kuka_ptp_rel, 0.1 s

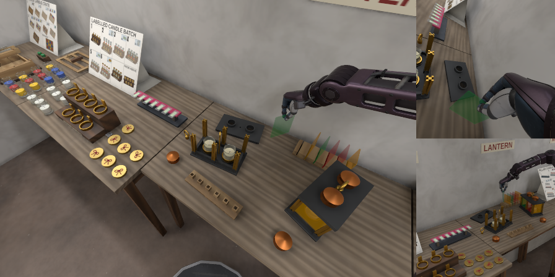R joints 111 50 -125 94 84 -37 30, 580 -217 186, 0 0 -100, 95 32 0, 0, tips 13 34 104, 14 45 105, 6 37 54, -8 34 49, -18 35 44. Torso joints 673. Base. Head 4 50. Camera 128 3 591, 64 5 -76, 7 -100 0

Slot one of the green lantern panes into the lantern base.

PTP_REL {A1 0.05, A2 -2.65, A3 1.84, A4 1.68, A5 -3.58, A6 -5.44, A7 10.12}
